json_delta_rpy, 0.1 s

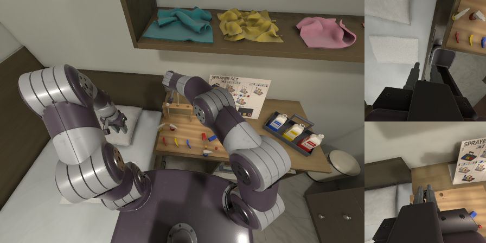R 615 106 361, 70 1 -72, 2 -100 1, 10. L 330 360 286, -1 -1 -100, 0 -100 1, 30. Base. Camera 13 10 907, 55 6 -84, 11 -99 0

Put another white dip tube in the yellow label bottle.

{"right": {"position": {"x": -8.5, "y": -17.7, "z": 1.8}, "rotation": {"roll": -0.8, "pitch": 1.2, "yaw": -0.9}, "grip": 0.00}}
